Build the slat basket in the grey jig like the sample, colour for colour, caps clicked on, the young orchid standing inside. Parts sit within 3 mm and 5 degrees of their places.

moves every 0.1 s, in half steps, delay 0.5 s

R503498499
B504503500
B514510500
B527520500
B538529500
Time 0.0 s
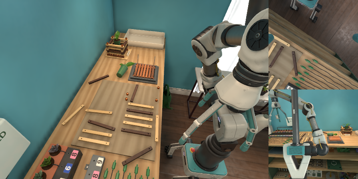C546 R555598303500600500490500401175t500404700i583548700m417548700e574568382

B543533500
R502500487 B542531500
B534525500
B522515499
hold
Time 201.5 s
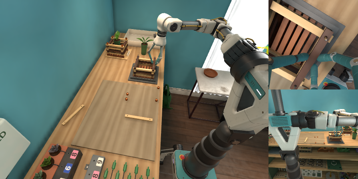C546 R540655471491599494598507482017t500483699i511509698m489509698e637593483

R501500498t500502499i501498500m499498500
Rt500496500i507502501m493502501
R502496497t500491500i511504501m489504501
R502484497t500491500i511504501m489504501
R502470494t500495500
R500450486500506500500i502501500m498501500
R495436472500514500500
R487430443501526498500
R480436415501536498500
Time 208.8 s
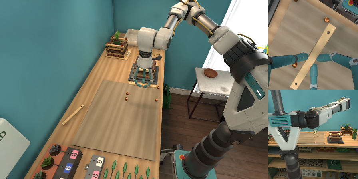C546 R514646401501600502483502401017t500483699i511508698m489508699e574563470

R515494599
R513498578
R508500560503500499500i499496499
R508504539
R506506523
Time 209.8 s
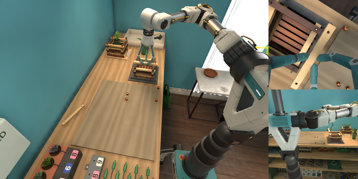C546 R520641449502600505483506402016t500483699i511508698m490508699e603574483

R498506511499502502500
R493514522498502503500
R493520522
R497518512
R499514502499500502500
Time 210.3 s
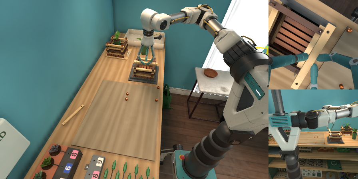C546 R521642451502600506483507402016t500483699i511508698m490508699e603575483

R502510497
R502510497
R502508497
R502508497
R502506497
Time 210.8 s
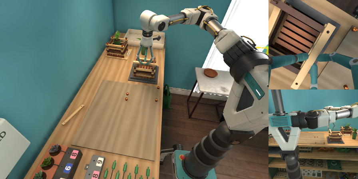C546 R519645455501600505482505402016t500483699i511508698m490508699e604576483

hold
R501500498
hold
hold
R502506497
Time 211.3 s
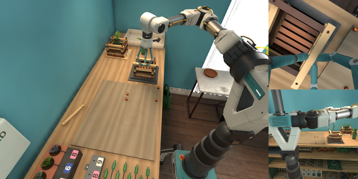C546 R519648454500600505482505402016t500483699i511508698m490508699e605577483

R502516497
R502522497
R502520497
hold
hold
hold
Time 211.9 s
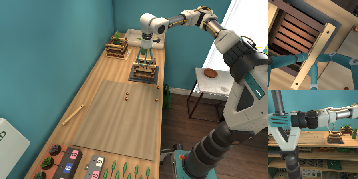C546 R519649454500600505482505402016t500483699i511508698m490508699e605577483

hold
R501498498t500503499i499498499m501498499
R501500498t500501500i500500501m500500501
Rt500499500i501500500m499500500
R502498497t500498500i502501500m498501500
R502484497t500498500
R499470494t500497500i503501500m497501500
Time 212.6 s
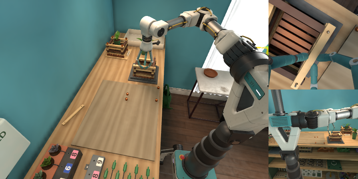C546 R519653454500600505482505402016t500483699i511508698m490508699e605578483

R485454483502496501500t500493500i508504500m491504500e486478496
R467448466502490501500t500495500i508504501
R441452441502480501500i507503501m493503501
R419462419502472501500
R405476408502466501500
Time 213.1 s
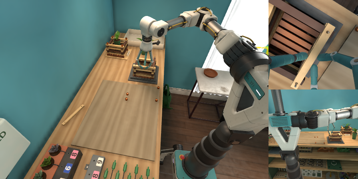C546 R519652454500600505482505402021t500480699i513509699m488509699e605578483

R402486403502464501500m499500500
R400496402502462501500e385468442
R400502402502464501500e393470438
R399506403501464503500
R399510406501464503500
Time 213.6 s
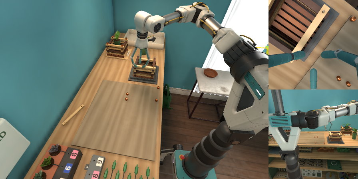C546 R508643445499600506494506400038t500474699i522513699m478513700e595571480

R399514406501464503500
R399516406501464503500
R399520406501464503500e407512413
R398520408501464503500e411514407
R397524409501462503500e417516401
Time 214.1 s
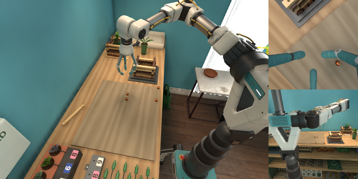C546 R486643425498600506520507402039t500474699i522513700m478513700e570563468

R399526410501464503500
R399530410499464504500
R399532413499464504500
R398536415501464506500
R399538418502464504500
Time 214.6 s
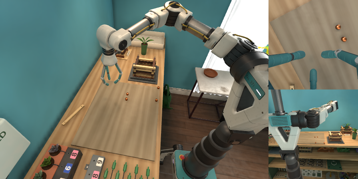C546 R464648406496600506545507411039t500474699i522513700m478513700e548564450

R408538426502468504500
R421536438501472503500
R441528455499478504500
R458520469499484504500
R478510483
